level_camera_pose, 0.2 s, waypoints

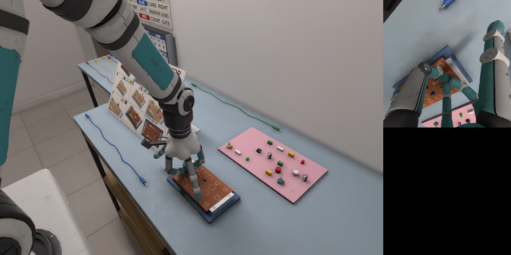R -60 559 512, -1 100 0, 78 1 63, 4, tips 0 -9 133, 106 -34 136, 7 8 133, -7 8 133, -106 -35 134. Base. Camera 1403, -4 61 79, 100 7 0
R485640378499600500578501563004t500500500i500500500m500500500r500500500l500500500 B500500500

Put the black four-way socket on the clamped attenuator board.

R485640378499600500578501563001t500501499i503500497m498499498r502498498
